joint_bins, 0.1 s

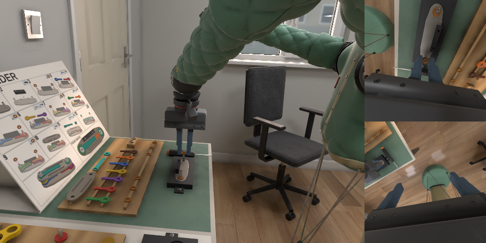R joints 105 22 -79 118 -71 97 -81, 537 84 1114, 0 0 -100, 0 -100 0, 110. L joints -45 120 33 130 96 -64 -17, 576 338 870, 0 0 -100, 97 26 0, 15. Torso joints 564. Base. Camera 359 993 1190, 31 -89 -32, -94 -34 4

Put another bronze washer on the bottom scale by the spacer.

128 128 128 128 128 128 128 255 128 128 128 128 128 128 128 0 128 128 128 128
